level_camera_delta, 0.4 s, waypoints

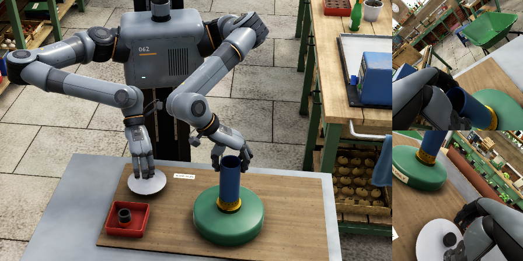R -167 1041 1169, 0 100 -1, 24 -1 -97, 54, tips 16 11 124, 27 82 125, 6 82 125, -16 82 121. L 84 919 1030, 0 100 1, -100 0 -6, 51, tips 18 -13 124, 27 -81 125, 6 -80 125, -15 -75 121. Base. Camera 1143, -1 61 79, 100 1 0

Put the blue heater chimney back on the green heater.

R500499500500499500501t500500500i500500500m500500500r500500500 L500499501500546501485t500482498i499511499m500509498r500499500 B500500500
